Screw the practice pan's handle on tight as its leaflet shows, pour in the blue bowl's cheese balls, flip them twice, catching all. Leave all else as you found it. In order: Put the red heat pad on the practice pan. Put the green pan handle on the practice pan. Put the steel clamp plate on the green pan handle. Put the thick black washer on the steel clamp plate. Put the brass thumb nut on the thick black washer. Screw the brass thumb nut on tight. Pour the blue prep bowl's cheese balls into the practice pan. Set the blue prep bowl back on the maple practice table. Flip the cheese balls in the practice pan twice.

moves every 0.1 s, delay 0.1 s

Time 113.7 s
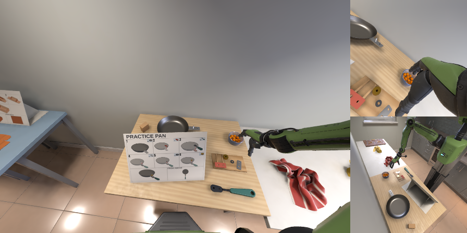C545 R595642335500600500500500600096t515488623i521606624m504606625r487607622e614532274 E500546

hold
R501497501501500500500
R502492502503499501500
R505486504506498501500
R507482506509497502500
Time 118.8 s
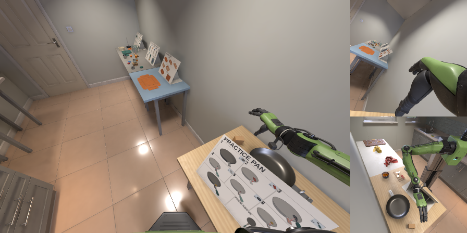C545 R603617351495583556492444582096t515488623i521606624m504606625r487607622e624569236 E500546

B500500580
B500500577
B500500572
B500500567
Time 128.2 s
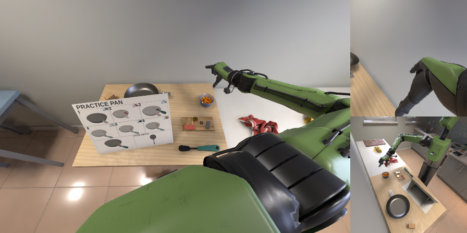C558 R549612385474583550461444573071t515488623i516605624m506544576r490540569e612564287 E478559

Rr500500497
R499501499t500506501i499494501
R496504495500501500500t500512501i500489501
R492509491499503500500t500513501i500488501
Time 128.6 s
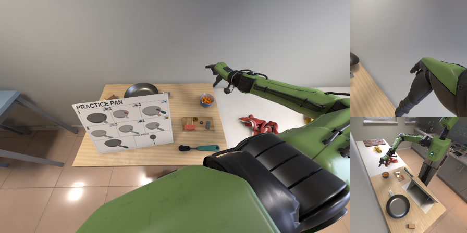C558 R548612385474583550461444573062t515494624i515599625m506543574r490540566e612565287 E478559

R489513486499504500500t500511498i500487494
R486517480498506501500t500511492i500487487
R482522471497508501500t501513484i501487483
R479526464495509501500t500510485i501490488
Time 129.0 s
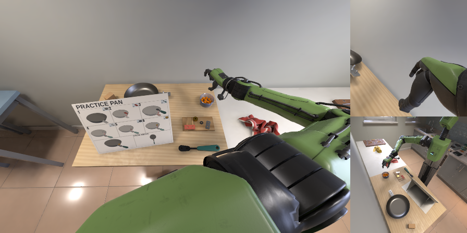C558 R542621375479585549470447579033t516513614i516579610m506543574r490540566e611576281 E478559

R478527461494509501500t500507490i500497494
R479525460493509501500t500504496i500497499
R480525459492509501500t500502499i500499500
R481524458490509500500t500502499i501496499m500500499r500500499
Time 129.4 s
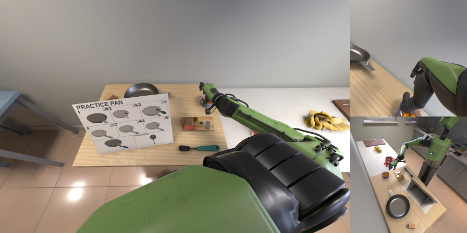C558 R534631360483588543480454586027t516517607i516575608m506543574r490540566e603598269 E478559

R482524457489509500500t500500499i500499500m500501500r500501500
R482523458487508500500t500501499
R483524458485508500500t500501500
R483525460484507500500i500501500
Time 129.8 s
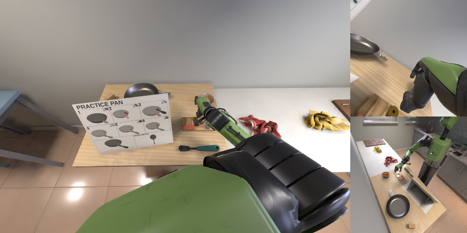C558 R526642341488596526493473596025t516519606i516574608m506544574r490541566e588616254 E478559

R484527463482507499500m500499500r500499500
R486527470483505499500
R489525481486504498500
R493522490490502498500
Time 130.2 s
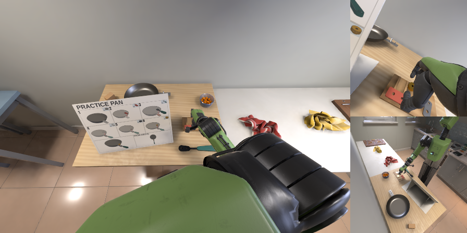C558 R522653329491599505499495600025t516519607i516575607m506543574r490540566e571626245 E478559

R497517497495501499500
R500512499498500500500
R500506499
hold
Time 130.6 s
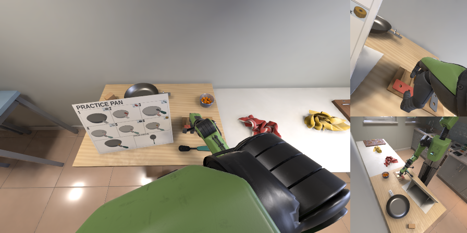C558 R521657328491600502499498600025t516519607i516575607m506543574r490540566e567627244 E478559

hold
R500504502
R500509502
R500513502500500501500
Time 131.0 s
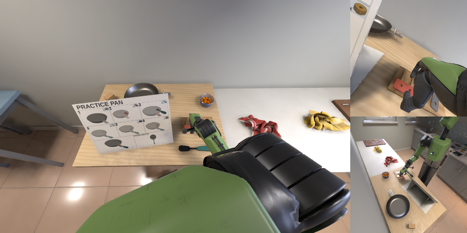C558 R521658329491600502499498600025t516519607i516575607m506543574r490540566e567627243 E478559

R500514502
R500512501
R500510500
R500507500500500500500
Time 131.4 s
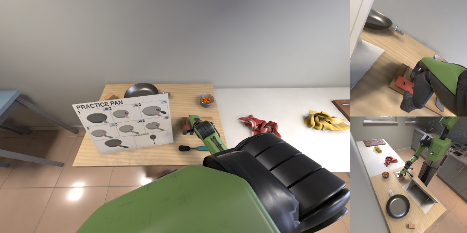C558 R521664329490599502499498600025t516519607i516575607m506543574r490540566e567627242 E478559

R500505500
R500503500
hold
hold
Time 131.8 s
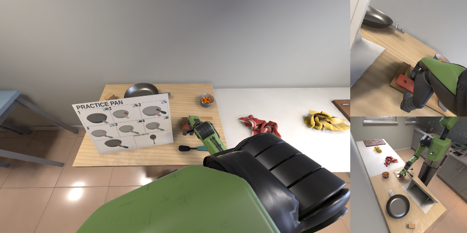C558 R521665329489599502499498600025t516519607i516575607m506543574r490540566e567627242 E478559

hold
Rt501504500i501495500
hold
Rt501504500
Ri500495500
Ri500495500
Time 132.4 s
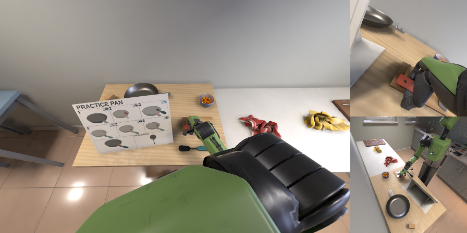C558 R521665329490599502499498600018t517523607i517570607m506543574r490540566e567627242 E478559

Rt500502500i500495500
Rt500503500i500495500
Rt500501499i500499499m500500499r500500499
Rt500503498i500497498m500500497r500500497
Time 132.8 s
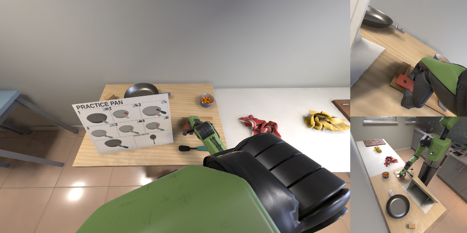C558 R521665329490599502499498600015t517524607i517566608m506543574r490540566e567627242 E478559

hold
R500499500t501504499i501495499m500500497r500500497
R499497500t500503500m500500497r500500497
R499495500m500500497r500500497
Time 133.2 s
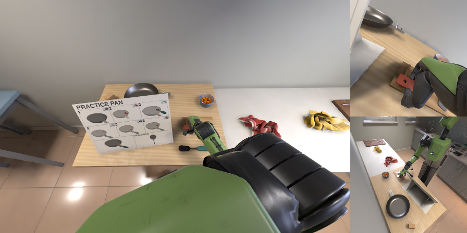C558 R521664329490599502499498600014t517525607i518566608m506543570r490540562e567627242 E478559

R499494500m500500497r500500497
R500492500
R500491500t500503498m500500497r500501498
R500489500
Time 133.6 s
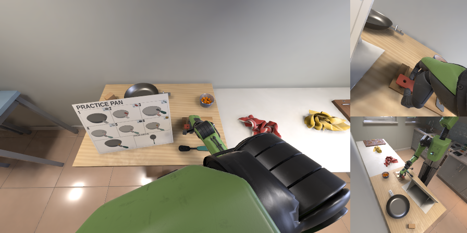C558 R521661329490599502499498600014t517526607i518566608m506543566r490540559e567627243 E478559

R500487500500501499500
R500486500m500501498r500501499
R499485500
R500489500
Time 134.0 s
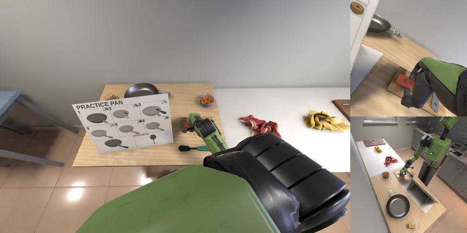C558 R521656329491600502500498600014t517526606i518566608m506544564r490542558e567627245 E478559

R500494500
R500499500500500500500
hold
hold
R499500504501501501500
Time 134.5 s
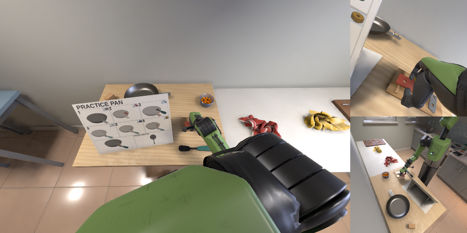C558 R521655330491600503500497600014t517526606i518566608m506544564r490542558e567627245 E478559

R498499509501502502500
R498499516501504502500
R498499521502505503500
R497498529503507505500
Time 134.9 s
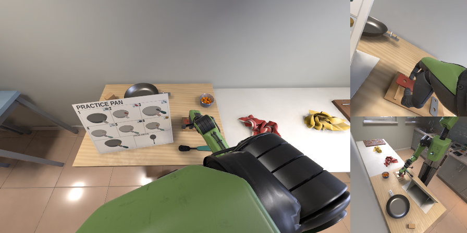C558 R520654337487599506506495600014t517526606i518566608m506544564r490542558e566628250 E478559

R495498536503509506500
R493496545503510507500
R491495550503511508500
R488494552503510508500
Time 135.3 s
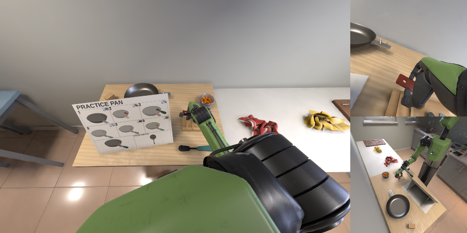C558 R517653353479597511520493598014t517526606i518566608m506544564r490542558e560630263 E478559

R485493550503507507500
R479491548502503505500
R473489545501500504500
R467487541500496502500
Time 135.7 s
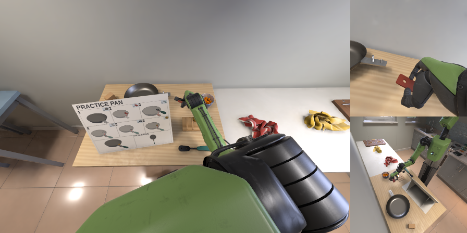C558 R508650373472595514526493596014t517526606i518566608m506544564r490542558e547629279 E478559

R464487538500493500500
R462488536500490498500
R461490534500489497500
R463494529499488496500
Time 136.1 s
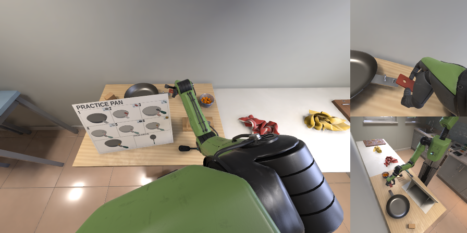C558 R492645388472595510513494599014t517526606i518566608m506544564r490542558e531623294 E478559

R468499524498488494500
R477505516498489494500
R485509510498491495500t500501499i501495497r500501499
R493511504499495497500
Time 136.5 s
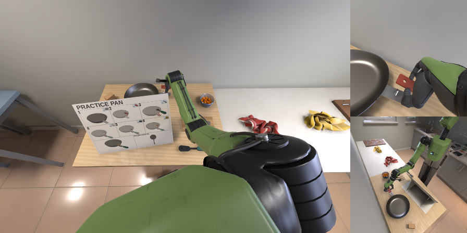C558 R482647396479598503497496600014t517526606i518566608m506544564r490542558e522616303 E478559

R497510501
R500506499500500500500
R500502499
R500500500
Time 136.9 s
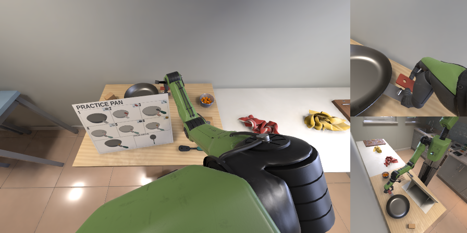C558 R481649396480598502496497600014t518526606i518566607m506544564r490543557e521615304 E478559

hold
hold
R500500498
R500501495499500499500
R500502493498499499500
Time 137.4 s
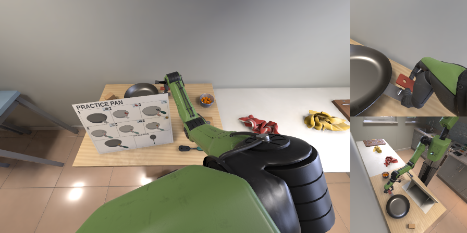C558 R481650395480598502496497600014t518526606i518566607m506544564r490543557e521616303 E478559

R500502493
R500502494499500500500
R500502494499500500500
R500502496
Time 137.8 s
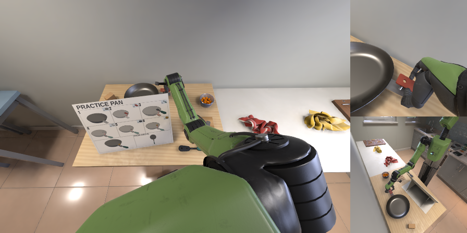C558 R481651393481598500495499600014t518526606i518566607m506544564r490543557e521617302 E478559

R500502497
R500503499
R500504499
R500504500
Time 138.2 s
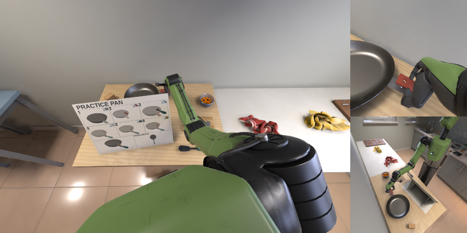C558 R481652392481598499495500600014t518526606i518566607m506544564r490543557e521617301 E478559

R500504500
R500504500
R500504500
hold
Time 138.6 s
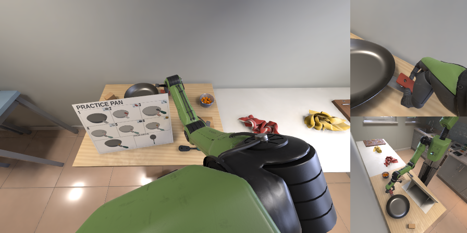C558 R481653392481598499495500600014t518526606i518566607m506544564r490543557e521617301 E478559

hold
hold
R500498500
R500496500
R500493500
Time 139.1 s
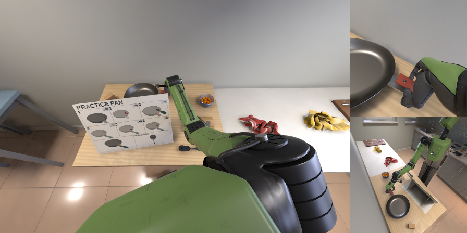C558 R481653392481598499495500600014t518526606i518566607m506544564r490543557e521617301 E478559

R500493500
R500493500
R500494500
hold
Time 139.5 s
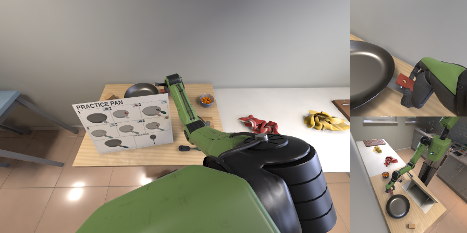C558 R481650392481598499495500600014t518526606i518566607m506544564r490543557e521617301 E478559

hold
hold
R499502499499500500500
R499503499
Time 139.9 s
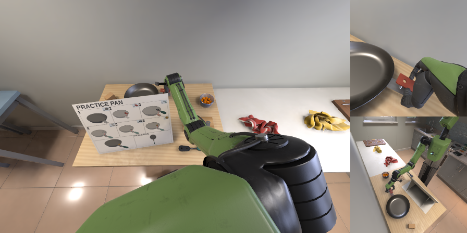C558 R481650392481598499495500600014t518526606i518566607m506544564r490543557e521617301 E478559

R500504499
R500503500
R500503500
R500503500
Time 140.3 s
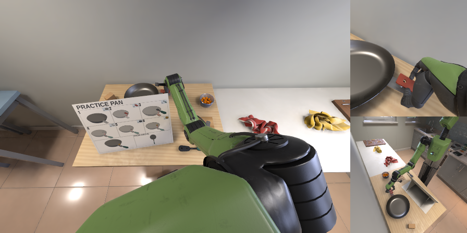C558 R481652392481598499495500600014t518526606i518566607m506544564r490543557e521617301 E478559

R500504500
R500505500
R500504500
R500504499
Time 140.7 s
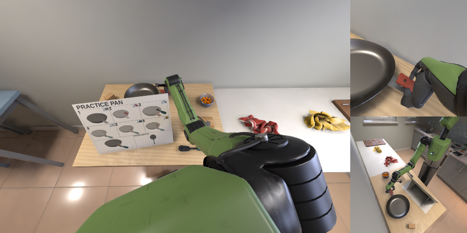C558 R481653392481598499495500600014t518526606i518566607m506544564r490543557e521617301 E478559

hold
hold
R500500500
hold
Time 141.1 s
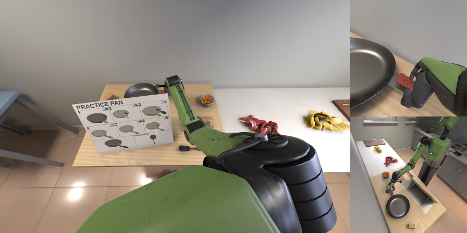C558 R481654392481598499495500600014t518526606i518566607m506544564r490543557e521617301 E478559

hold
R500501500499500500500
R500502500499500499500
R500503500499499499500
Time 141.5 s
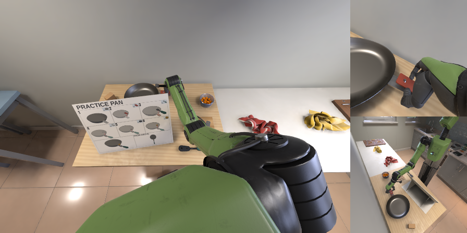C558 R481654392481598498495501600014t518526606i518566607m506544564r490543557e521617301 E478559

R500504500
R500505500
R501506500
R500506500
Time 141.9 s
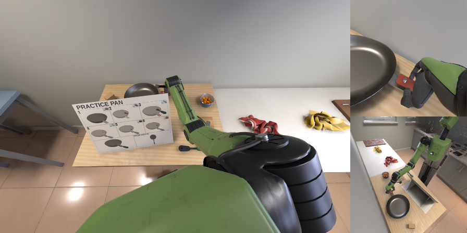C558 R481656392482598497494502600014t518526606i518566607m506544564r490543557e521617301 E478559

R500506500
R500505499
R500503499
R500502500
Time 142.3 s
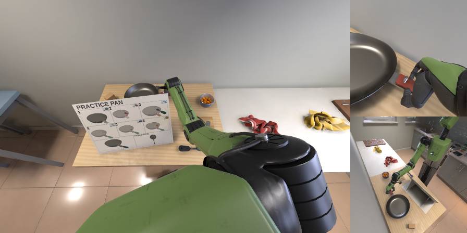C558 R481658392482598497494502600014t518526606i518566607m506544564r490543557e521617301 E478559

R500502500
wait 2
Rt499501500i500497500
Rt500500501i500499500
Rt500498500i500501500
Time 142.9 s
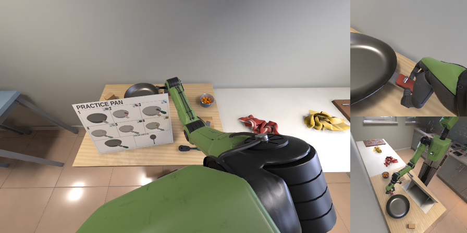C558 R481658392482598497494502600015t518526606i518567607m506544564r490543557e521617301 E478559

Rt500497500i500503500
Rt500495500i500504500
Rt499492500i499510500m500500503r500499502
Rt498494500i498511501m500499506r500499505
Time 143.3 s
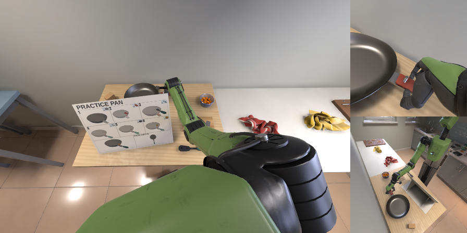C558 R481659392482598497494502600022t518520606i518571607m506544564r490542557e521617301 E478559

Ri498507500m500499507r500498506
R500501500499500500500i499502500m500500506r500499506
Ri500499500m500501506r500499504
Rm500502507r500500503
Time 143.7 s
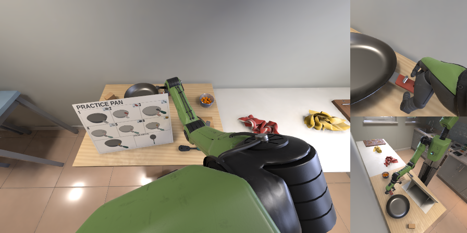C558 R482658392482598497494502600028t516517607i516578607m507543570r490540564e521617302 E478559

Rm500501506
Rm499501506
Rm499500506
R499500499
